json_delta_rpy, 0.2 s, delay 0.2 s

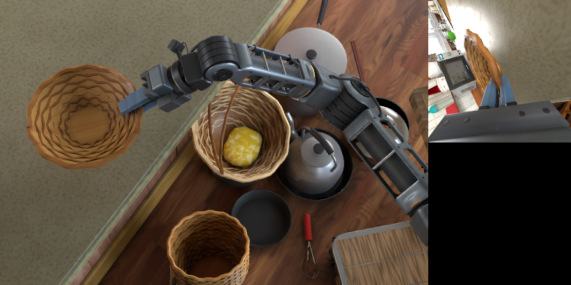R 915 -408 984, 83 3 -56, -56 1 -83, 11. Camera 899 264 2257, -10 -40 -91, -98 20 2

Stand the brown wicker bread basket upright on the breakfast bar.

{"arm": {"position": {"x": 7.4, "y": -8.1, "z": -14.6}, "grip": 0.00}}
